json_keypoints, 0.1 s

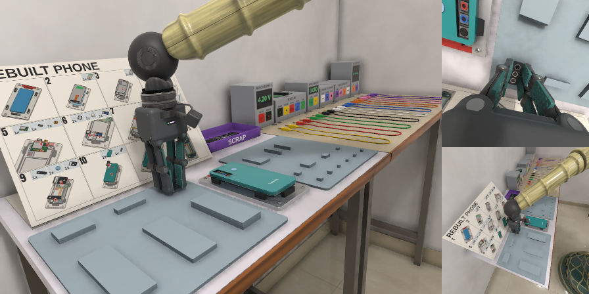R 842 -13 909, 0 0 -100, 3 100 0, 19. Camera 370 319 1140, 67 -69 -29, -73 -68 -7
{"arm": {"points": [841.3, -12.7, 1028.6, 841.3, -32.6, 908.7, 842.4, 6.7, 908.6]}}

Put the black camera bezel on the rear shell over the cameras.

{"arm": {"points": [841.6, -13.0, 1034.3, 841.6, -30.6, 914.4, 842.5, 4.2, 914.3]}}
